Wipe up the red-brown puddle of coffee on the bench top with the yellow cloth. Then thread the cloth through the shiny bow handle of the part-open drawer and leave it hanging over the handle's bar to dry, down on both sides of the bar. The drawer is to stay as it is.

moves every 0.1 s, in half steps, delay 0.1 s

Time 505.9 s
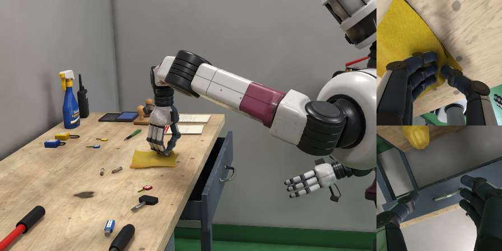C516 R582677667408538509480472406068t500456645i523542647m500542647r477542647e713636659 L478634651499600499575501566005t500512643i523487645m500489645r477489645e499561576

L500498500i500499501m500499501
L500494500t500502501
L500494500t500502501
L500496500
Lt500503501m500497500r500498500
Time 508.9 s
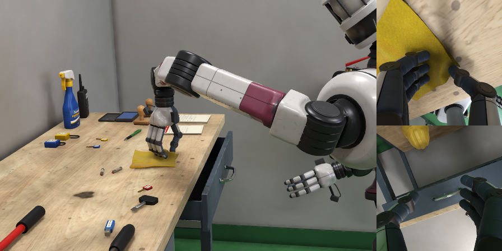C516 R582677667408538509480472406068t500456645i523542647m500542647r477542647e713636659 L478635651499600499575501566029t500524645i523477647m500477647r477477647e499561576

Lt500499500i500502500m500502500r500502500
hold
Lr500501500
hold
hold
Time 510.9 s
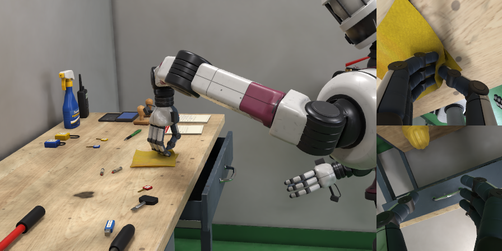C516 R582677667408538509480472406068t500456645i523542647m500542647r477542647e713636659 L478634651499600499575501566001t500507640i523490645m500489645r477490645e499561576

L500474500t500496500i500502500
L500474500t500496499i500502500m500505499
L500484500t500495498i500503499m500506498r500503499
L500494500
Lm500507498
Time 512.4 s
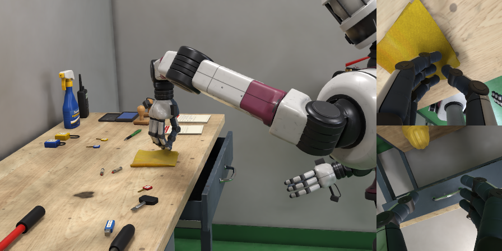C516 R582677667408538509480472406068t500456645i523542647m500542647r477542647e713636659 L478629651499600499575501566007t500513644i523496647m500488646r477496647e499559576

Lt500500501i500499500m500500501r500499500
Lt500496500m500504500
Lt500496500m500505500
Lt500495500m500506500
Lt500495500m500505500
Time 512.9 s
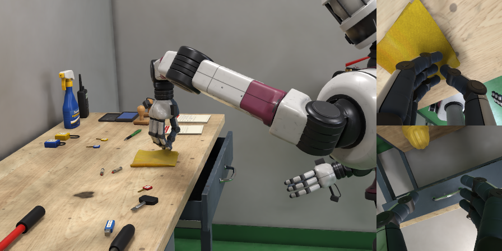C516 R582677667408538509480472406068t500456645i523542647m500542647r477542647e713636659 L478629651499600499575501566001t500510645i523496647m500491647r477496647e499559576

Lt500497499i500502499m500502499r500502499
Lt500493497i500504499m500504498r500504499
L502504499t500497497i500501499m500501498r500500499
L504510498t500506499i500491500m500494499r500491500
L504516498t500515501i500484501m500489500r500485501
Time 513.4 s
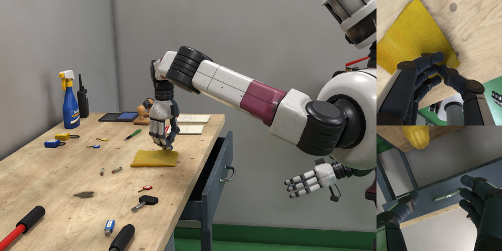C516 R582677667408538509480472406068t500456645i523542647m500542647r477542647e713636659 L478630651499600499575501566000t500507644i523498646m500492647r477498646e499559575

L502520499t500516501i500483501m500488500r500483501
L500518500i500488501
L500514500m500495500r500493500
L500512500i500497500
L500510500t500502500i500498500m500498500r500498500
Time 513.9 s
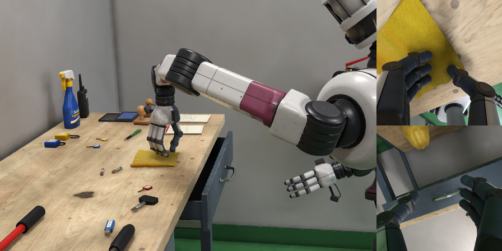C516 R582677667408538509480472406068t500456645i523542647m500542647r477542647e713636659 L479634651499600499575501566025t500522645i523480647m500479646r477480647e499560576

L500506500t500510500i500490500m500490500r500490500
Lt500518500i500482500m500482500r500482500
Lt500519500i500481500m500482500r500481500
Lt500515500
hold
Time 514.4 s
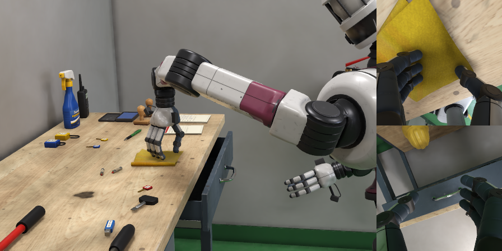C516 R582677667408538509480472406068t500456645i523542647m500542647r477542647e713636659 L479635651499600499575501566054t500536645i523465647m500464647r477465647e499561576

Lt500504500
Lt500501500
hold
hold
hold
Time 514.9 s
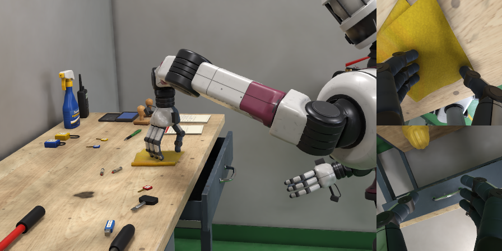C516 R582677667408538509480472406068t500456645i523542647m500542647r477542647e713636659 L479635651499600499575501566067t500543645i523458647m500459646r477458647e499561576

Lt500496500i500504500m500504500r500504500
L500498500t500488500i500512500m500512500r500512500
Lt500488500m500512500r500512500
Lt500488500i500512500m500512500r500512500
Lt500489500i500511500m500506500r500510500
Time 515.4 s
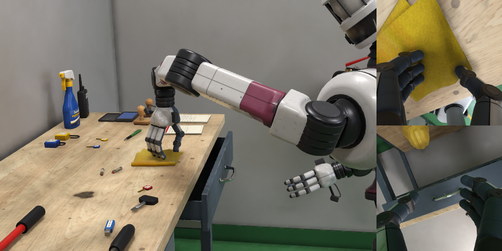C516 R582677667408538509480472406068t500456645i523542647m500542647r477542647e713636659 L479635651499600499575501566047t500534645i523468647m500469647r477469647e499560576

Lt500495499i500503499r500503499
Lt500490498i500505499m500506499r500505499
Lt500487496i500507498m500509498r500507498
hold
Lt500491497i500506499m500506499r500506499
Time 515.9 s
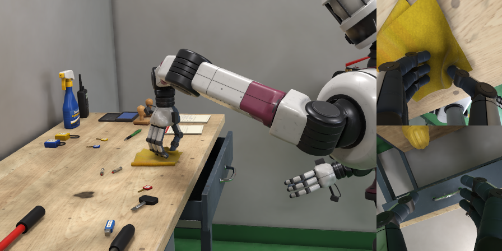C516 R582677667408538509480472406068t500456645i523542647m500542647r477542647e713636659 L479635651499600499575501566027t500522643i523477646m500478646r477477646e499560576

Lt500506503i500498502m500497502r500498502
Li500496502
Li500496501
hold
Lr500499500
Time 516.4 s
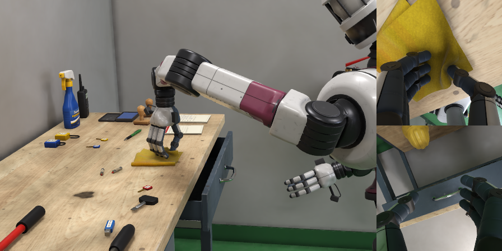C516 R582677667408538509480472406068t500456645i523542647m500542647r477542647e713636659 L479635651499600499575501566027t500523645i523478647m500478647r477478647e499560576

hold
Lt500495500i500505500m500506500r500506500
Lr500506500
Lt500495500i500505500m500506500r500506500
Lt500495500i500505500m500506500r500506500
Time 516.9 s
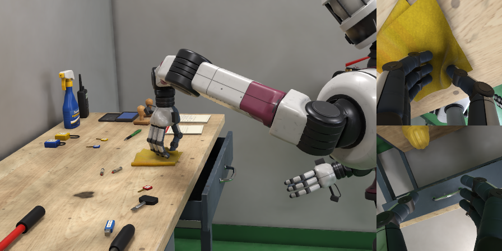C516 R582677667408538509480472406068t500456645i523542647m500542647r477542647e713636659 L479635651499600499575501566022t500521645i523481647m500481647r477482647e499560576

Lt500495500i500505500m500506500r500506500
Lt500495500i500505500m500506500r500506500
Lt500495500i500505500m500506500r500506500
Lt500495500i500505500m500506500r500506500
Lt500495500i500505500m500506500r500506500
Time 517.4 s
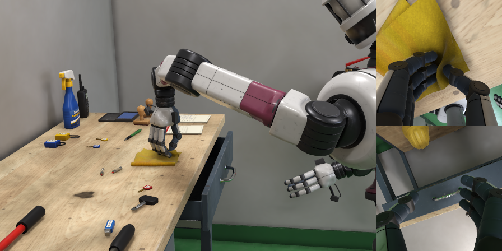C516 R582677667408538509480472406068t500456645i523542647m500542647r477542647e713636659 L479635651499600499575501566006t500514645i523488647m500490647r477491647e499560576

Lt500494500i500505500m500506500r500506500
Lt500494500i500505500m500507500r500506500
Lt500494499i500505500m500506499r500505499
L500500500t500498499i500506500m500504498
Li500506500
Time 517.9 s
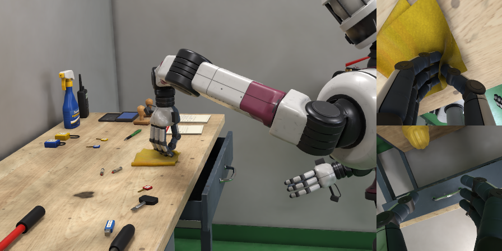C516 R582677667408538509480472406068t500456645i523542647m500542647r477542647e713636659 L479635651499600499575501566000t500511646i523495647m500494649r477498647e499560576

Lt500492497i500501499m500508497r500503499
Lt500487495i500502498m500510496r500505498
Lt500483493i500503497m500513495r500507497
hold
hold
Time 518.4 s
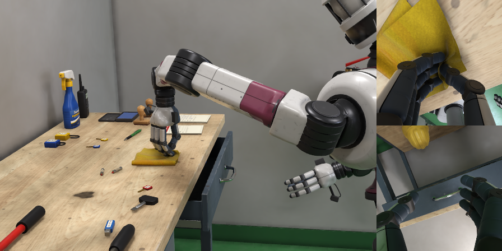C516 R582677667408538509480472406068t500456645i523542647m500542647r477542647e713636659 L479635651499600499575501566000t500509646i523500645m500493649r477502645e499560576

L500500500t500485493
hold
Lr500502499
L500498500i500501500
hold
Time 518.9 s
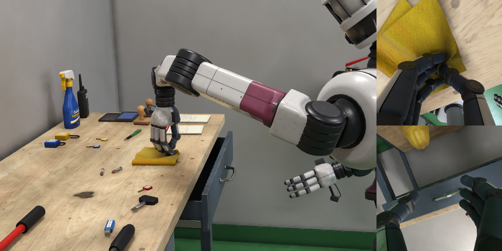C516 R582677667408538509480472406068t500456645i523542647m500542647r477542647e713636659 L479635651499600499575501566000t500508646i523501644m500492649r477505644e499560576

hold
hold
hold
hold
hold
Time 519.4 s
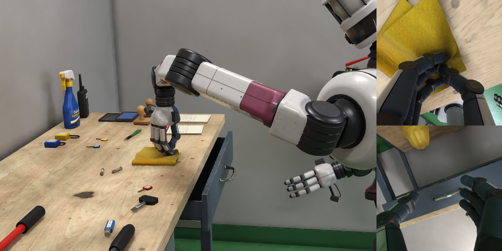C516 R582677667408538509480472406068t500456645i523542647m500542647r477542647e713636659 L479634651499600499575501566000t500508645i523502644m500492649r477505644e499560576

hold
L500498500
L500492500
L500482500
L500470500
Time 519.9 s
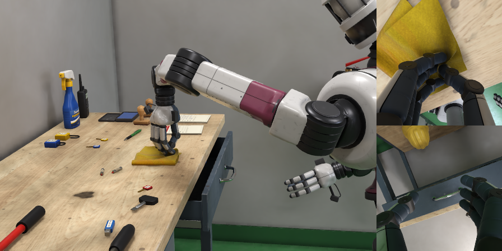C516 R582677667408538509480472406068t500456645i523542647m500542647r477542647e713636659 L479633651499600499575501566000t500508645i523502644m500492649r477505644e499560575

L500468500
L500480500
hold
hold
hold
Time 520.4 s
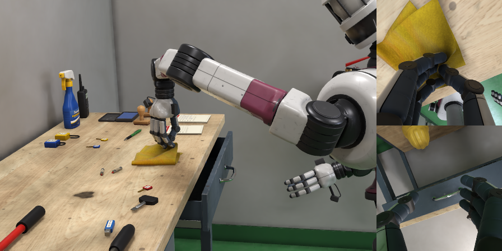C516 R582677667408538509480471406068t500456645i523542647m500542647r477542647e713636659 L479628651499600499575501566000t500508645i523502644m500492649r477506644e500557575

L502484499
L502466499502502499500
L506444499502506499500
L510426498500508500500e508474494
L517412499500512500500e511470495
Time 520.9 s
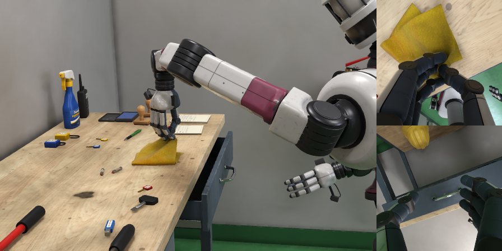C516 R582677667408538509480472406068t500456645i523542647m500542647r477542647e713636659 L480620650500600500577500564000t500508645i523502644m500492649r477506644e501554574

L522408499499514498500
L530406504499514498500
L542406510500514500500
L550408515500516500500
L556410517500516500500e533468520
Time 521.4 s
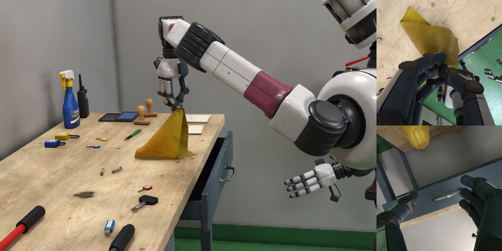C516 R582677667408538509480472406068t500456645i523542647m500542647r477542647e713636659 L488595651500600500584500554000t500507645i523502644m500492650r477506644e506545574

L559416519500516500500e536472526
L566426521500516500500e538472527
L576442523500514500500e539474524
L584460526497512499500e539482524
L589476528499510498500
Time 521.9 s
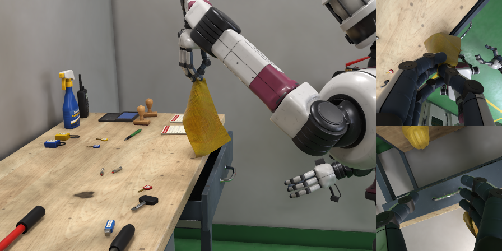C516 R582677667408538509480472406068t500456645i523542647m500542647r477542647e713636659 L506576657500600500591500541000t500507645i523502644m500492650r477506644e516537579

L596484527500510500500
L596488529500510500500
L595486532500510500500
L592486529500510500500e543496531
L585490528499508498500
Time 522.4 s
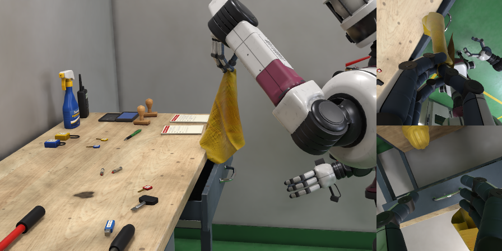C516 R582677667408538509480471406068t500456645i523542647m500542647r477542647e713635659 L529572663499600500594501533000t500507645i523502644m500492650r477506644e527532586

L565498528499506498500
L549498526
L532502518
L517506514
L506506508502500499500
